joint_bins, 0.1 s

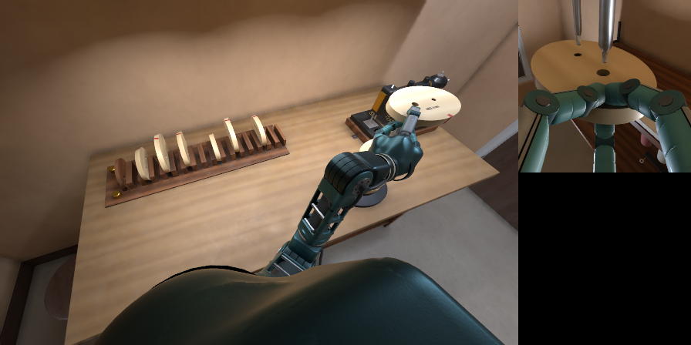R joints 73 27 131 -31 -85 -54, 197 -545 370, 35 -93 7, 82 35 46, 8, tips 0 -6 151, 5 3 150, -22 13 152. Torso joints 610. Base. Head -36 54. Camera 89 -43 695, 48 -35 -81, -59 -81 0

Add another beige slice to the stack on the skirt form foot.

129 126 128 130 130 128 52 128 128 128 128 128 128 128 128 128 128 128 128 128 128 128
